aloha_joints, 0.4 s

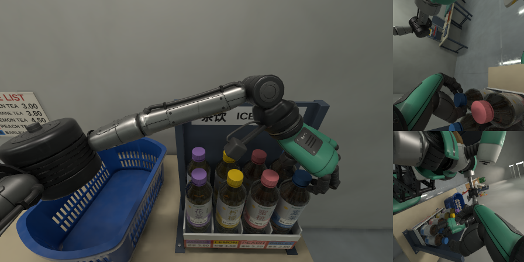R joints 118 95 -64 112 144 -101 -73, 300 -321 502, 40 13 -91, -29 96 1, 45, tips 15 17 124, 24 77 125, 6 77 125, -10 40 66, -22 39 59. L joints 90 3 -76 86 101 -64 -65, 391 -224 296, 29 -29 -91, 71 70 0, 29, tips 16 -24 124, 24 -68 125, 6 -68 126, -10 -43 56, -22 -42 51. Torso joints 242. Base. Head 0 28. Camera 148 0 591, 82 0 -58, 0 -100 0
[1.568, 0.054, -1.319, 1.497, 1.761, -1.126, -1.141, 0.31, 0.016, -0.024, 0.124, 0.024, -0.068, 0.125, 0.006, -0.068, 0.126, -0.010, -0.043, 0.056, -0.022, -0.042, 0.051, 2.054, 1.653, -1.109, 1.958, 2.517, -1.764, -1.279, 0.47, 0.015, 0.017, 0.124, 0.024, 0.077, 0.125, 0.006, 0.077, 0.125, -0.010, 0.040, 0.066, -0.022, 0.039, 0.059, 0.242, 0.000, 0.000, 0.000, 0.000, 0.488]

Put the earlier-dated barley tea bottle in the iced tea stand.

[1.568, 0.054, -1.320, 1.497, 1.760, -1.126, -1.140, 0.44, 0.016, -0.017, 0.124, 0.024, -0.073, 0.125, 0.006, -0.074, 0.126, -0.010, -0.041, 0.062, -0.021, -0.039, 0.056, 2.054, 1.653, -1.109, 1.957, 2.517, -1.764, -1.279, 0.47, 0.015, 0.017, 0.124, 0.024, 0.077, 0.125, 0.006, 0.076, 0.125, -0.010, 0.040, 0.066, -0.021, 0.039, 0.058, 0.242, 0.000, 0.000, 0.000, 0.000, 0.488]
